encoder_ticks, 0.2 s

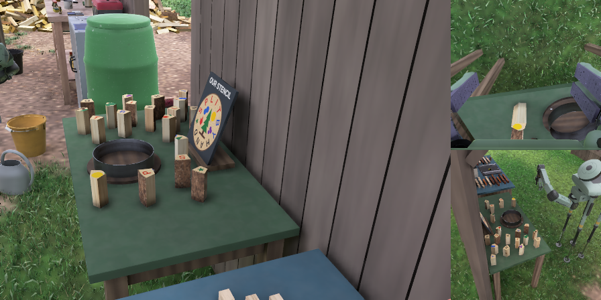R joints -16 119 64 94 57 110 89, 557 -275 256, 0 0 -100, 0 100 0, 120. Torso joints 555. Base. Camera 966 -1495 775, 21 87 -44, 98 -21 4
1861,3399,2779,3121,2699,3301,3065,120,555,0,0,2048

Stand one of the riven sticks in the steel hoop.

1860,3396,2779,3127,2701,3299,3063,120,568,0,0,2048
